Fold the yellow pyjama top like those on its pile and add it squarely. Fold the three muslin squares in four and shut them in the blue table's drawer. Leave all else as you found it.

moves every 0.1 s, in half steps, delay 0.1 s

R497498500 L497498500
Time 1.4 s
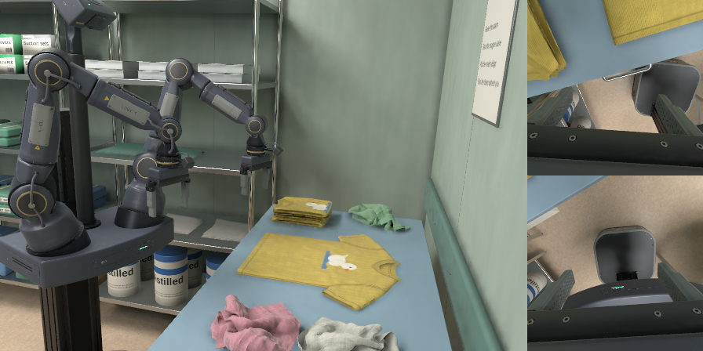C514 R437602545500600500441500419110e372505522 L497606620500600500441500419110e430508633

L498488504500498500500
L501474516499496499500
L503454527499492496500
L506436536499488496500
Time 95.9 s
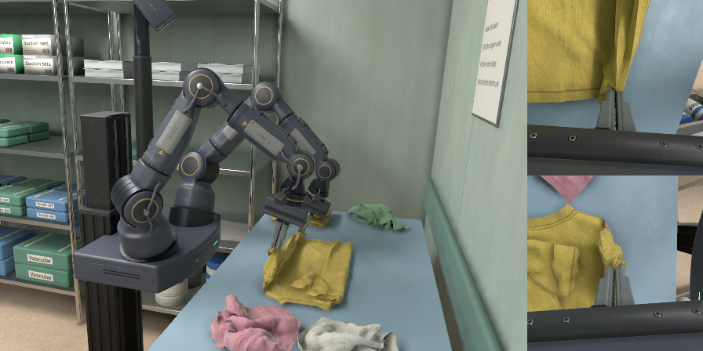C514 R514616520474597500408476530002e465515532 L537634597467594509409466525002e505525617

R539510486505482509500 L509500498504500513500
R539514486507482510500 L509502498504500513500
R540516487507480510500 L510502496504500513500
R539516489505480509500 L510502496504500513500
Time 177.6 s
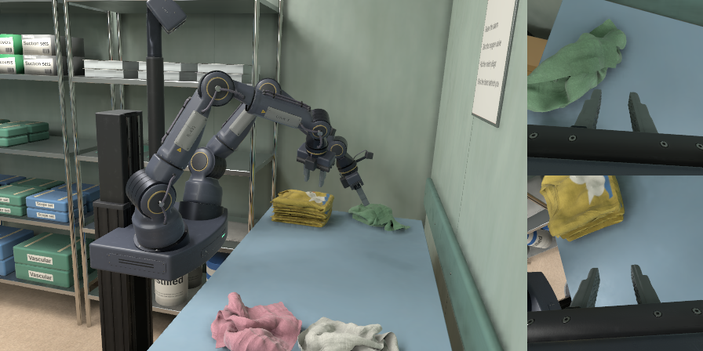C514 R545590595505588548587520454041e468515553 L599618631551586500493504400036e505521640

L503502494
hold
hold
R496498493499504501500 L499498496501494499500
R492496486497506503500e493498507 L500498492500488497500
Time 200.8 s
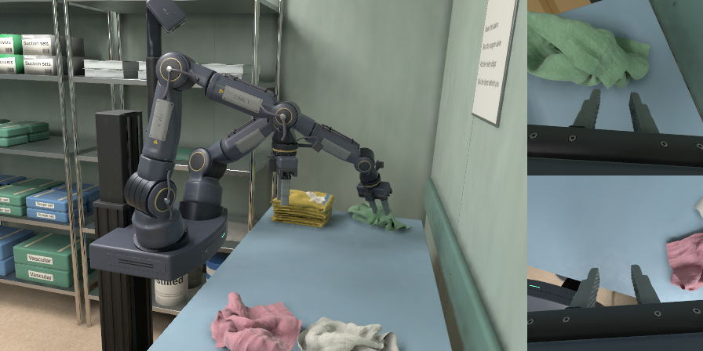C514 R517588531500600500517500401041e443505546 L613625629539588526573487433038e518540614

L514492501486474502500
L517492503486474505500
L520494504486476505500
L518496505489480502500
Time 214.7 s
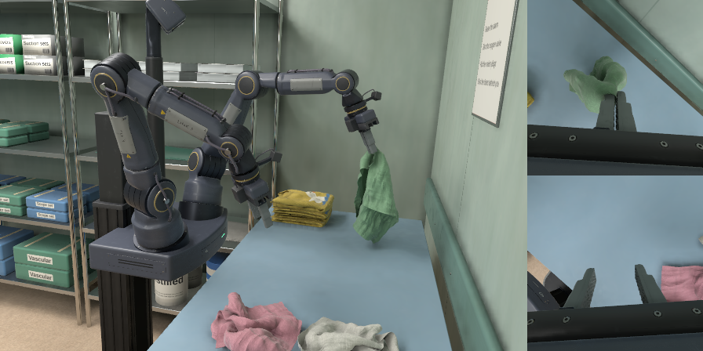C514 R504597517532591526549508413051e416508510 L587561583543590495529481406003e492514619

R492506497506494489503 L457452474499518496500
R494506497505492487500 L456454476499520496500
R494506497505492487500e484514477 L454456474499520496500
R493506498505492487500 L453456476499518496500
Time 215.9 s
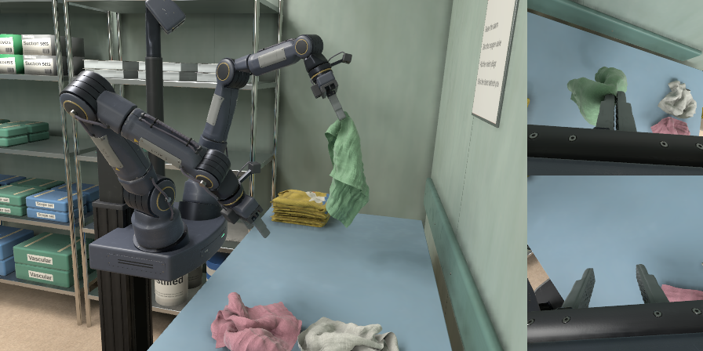C514 R501603514547577543564503423054e405519493 L559534567545586475487478403003e475506629

hold
hold
hold
hold
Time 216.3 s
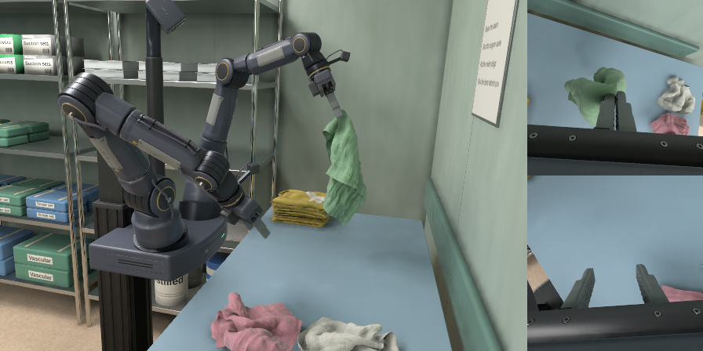C514 R501603514547577543564503424054e405520492 L558534566544586474485478404003e474506630

hold
hold
R499496501 L498498504
hold
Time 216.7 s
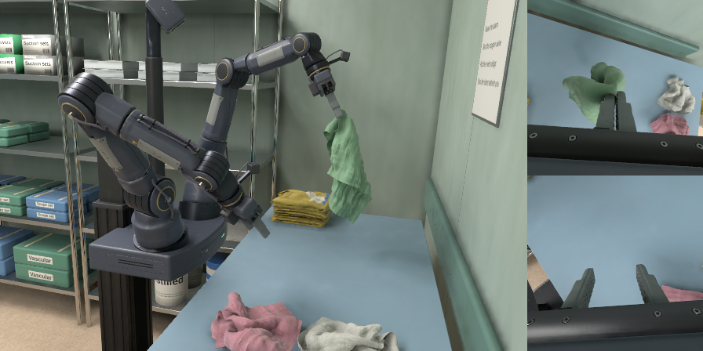C514 R501603514547577543564503423054e405520492 L558533566544586474485478404003e474506630

hold
hold
L497498503499500499500
hold
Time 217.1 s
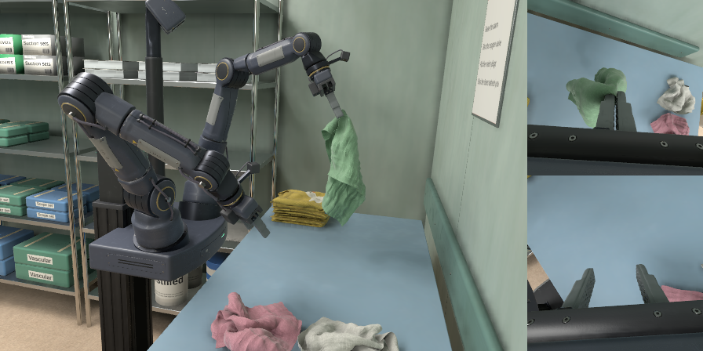C514 R501602514547577543564503423054e405520492 L558533566544586474485478404003e474506630

hold
L500498503
hold
hold
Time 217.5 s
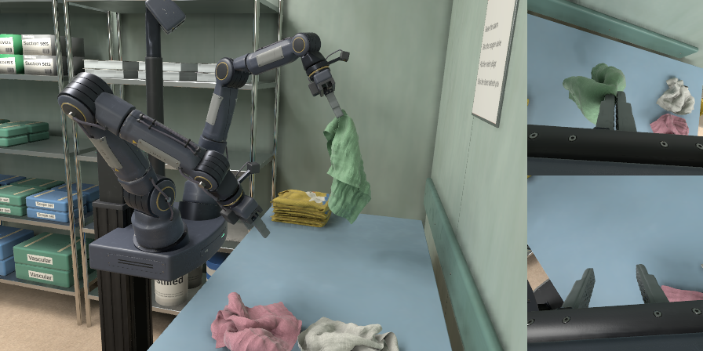C514 R501602514547577543564503423054e405520492 L558533566545585474485478404003e474505630

hold
hold
hold
hold
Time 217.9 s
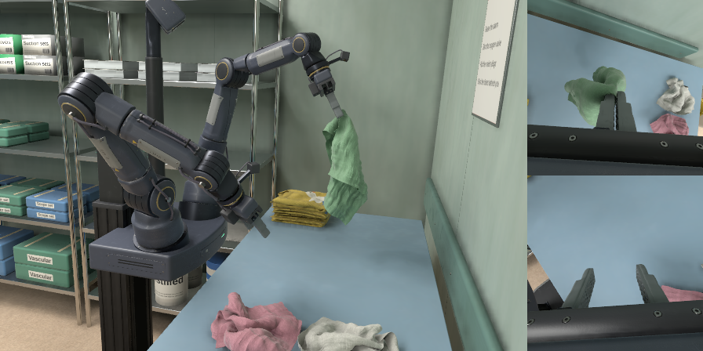C514 R501602514547577543564503423054e405520492 L558533566545586474485478404003e474506630

hold
hold
hold
hold
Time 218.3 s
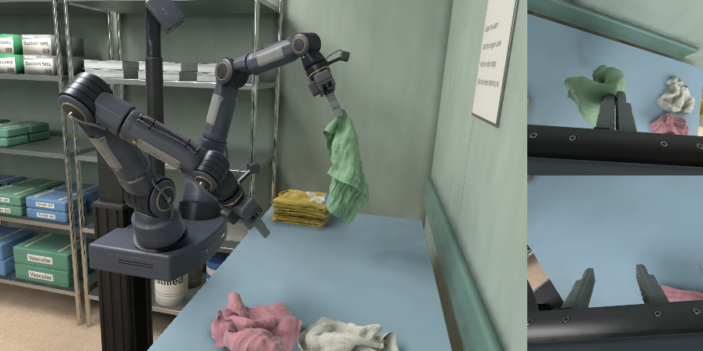C514 R501602514547577543564503423054e405520492 L558533566545586474485478404003e474506630

hold
hold
hold
hold
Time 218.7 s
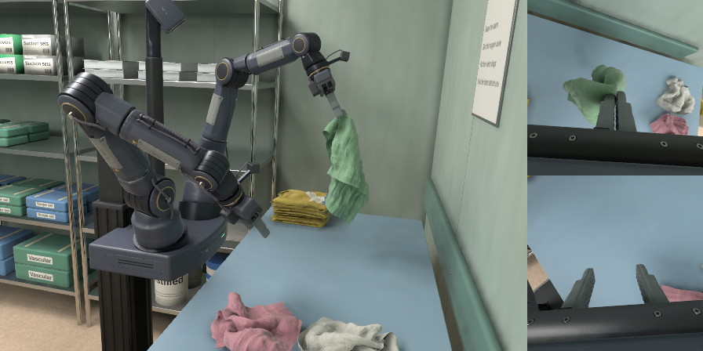C514 R501602514547577543564503423054e405520492 L558533566545586474485478404003e474506630

hold
hold
hold
hold
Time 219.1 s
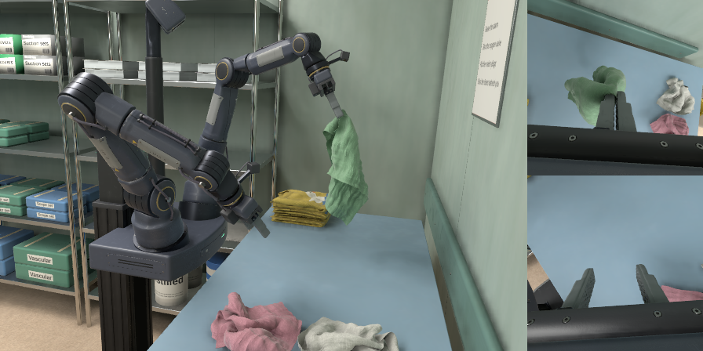C514 R501602514547577543564503423054e405520492 L558533566545586474485478404003e474506630

hold
hold
hold
hold
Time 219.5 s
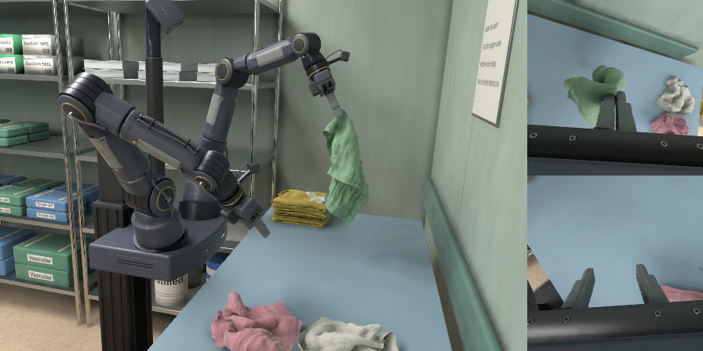C514 R501602514547577543564503423054e405520492 L558533566545586474485478404003e474506630

hold
hold
hold
hold
hold
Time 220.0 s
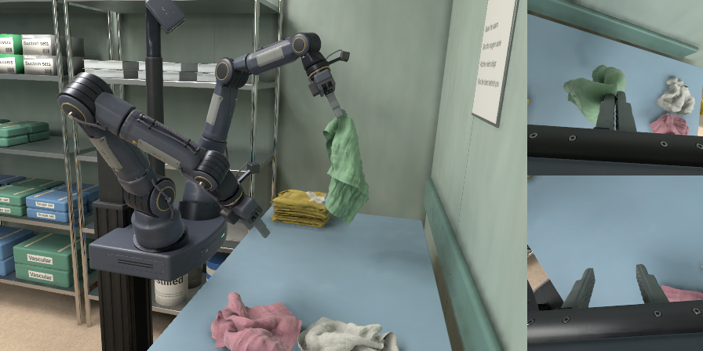C514 R501602514547577543564503423054e405520492 L558533566545586474485478404003e474506630

hold
hold
hold
hold
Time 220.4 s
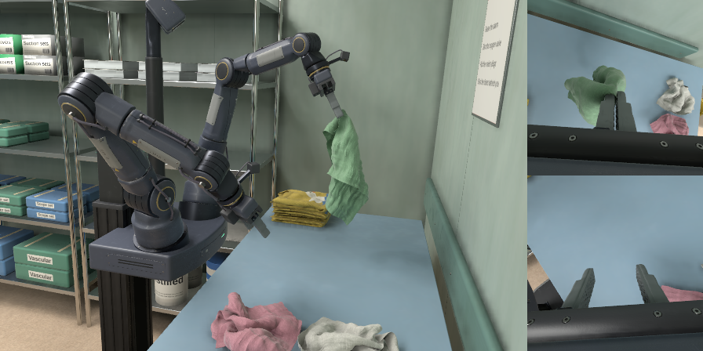C514 R501602514547577543564503423054e405520492 L558533566545586474485478404003e474506630

R508500512503500497500
R519502523505502493500
R533504535506502489500
R542504543509504486500
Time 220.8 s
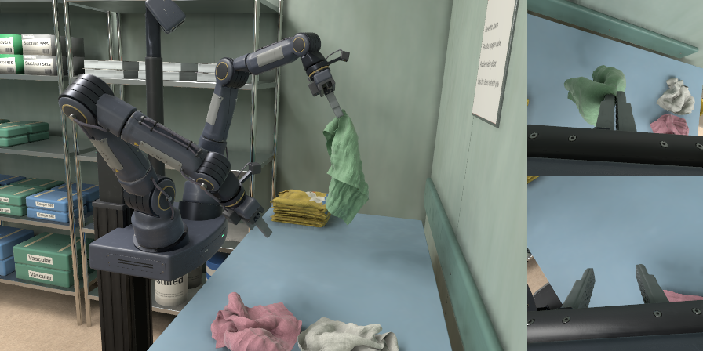C514 R503603516549575544564503423054e406521490 L558533566545586474485478404003e474506630

R545504546509504486500
R544504544509502486500
R545504546509502486500
R544504544508504485500
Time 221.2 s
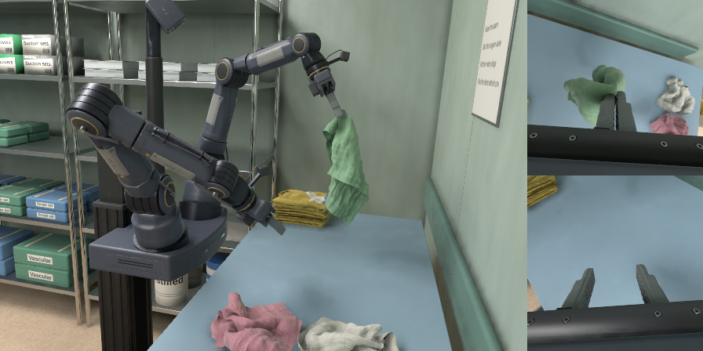C514 R513604525557566548563502422054e413526482 L558533566545585473485478404003e474506630

R545504546509504483500 L497500503
R545504546510504485500
R545502546509504486500
R542502546508504485500
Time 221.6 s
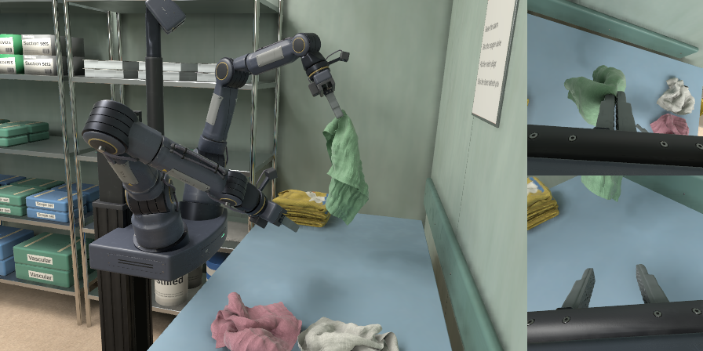C514 R523606535566556551561501421054e425534474 L558534566545585474485478404003e474505630

R534502537506502489500
R523502525506502492500
R511500512
hold
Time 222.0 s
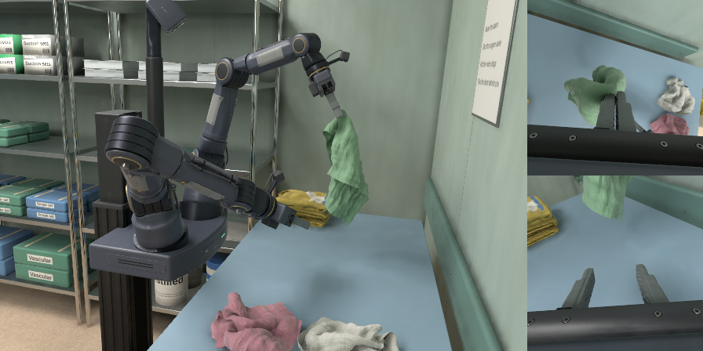C514 R531606543571547552559500419054e436541470 L558534566545585474485478404003e474505630

R499498501
hold
R500498503
R510500507500500497500
R519502512503502494500
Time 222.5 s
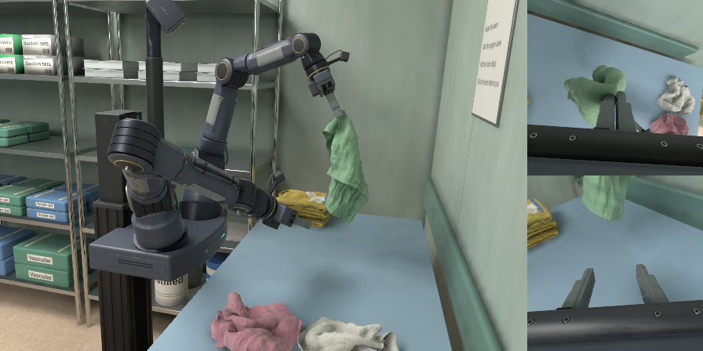C514 R532606543571547552559500419054e437541470 L558534566545586473485478404003e474505630

R532504520505504490500
R540506526508506488500e552556479
R543506529508506488500e554588470
R543508526508506488497e548616466
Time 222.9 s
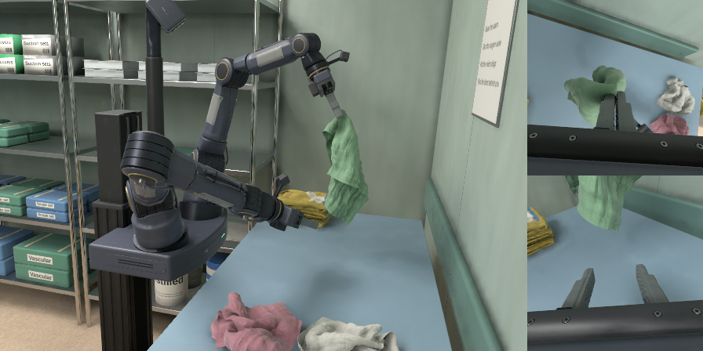C514 R538607547575540552557500418054e445549467 L558534566545585473485478404003e474505630

R543508526508504488500e545636472
R544506527506504486500e542646480
R543506526506506486500e538654497 Le499500493
R540508526508506488500e532656511
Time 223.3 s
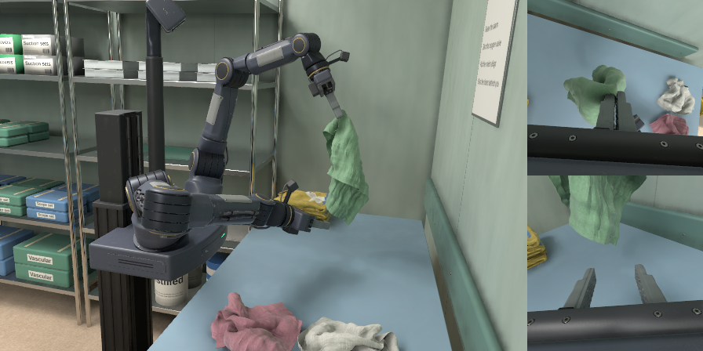C514 R548609553580530551554500416051e455576461 L558533566545585473485478404003e474505631

R526506517506504492500e519612515
R511500509e509556513
R501498504500500497500e501522504
Re500502500
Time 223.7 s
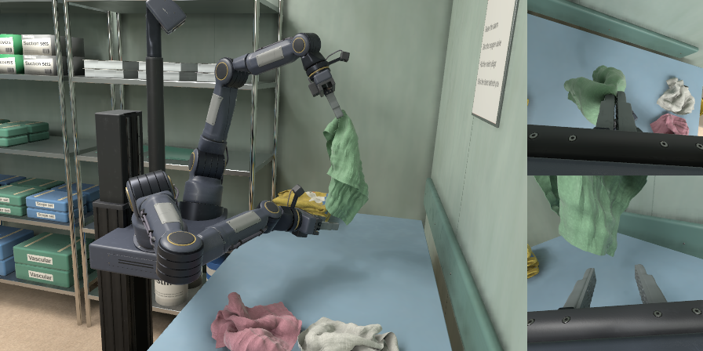C514 R555611556584523550551500414051e460600464 L558534566545586473485478404003e473505630

hold
hold
hold
L494498500
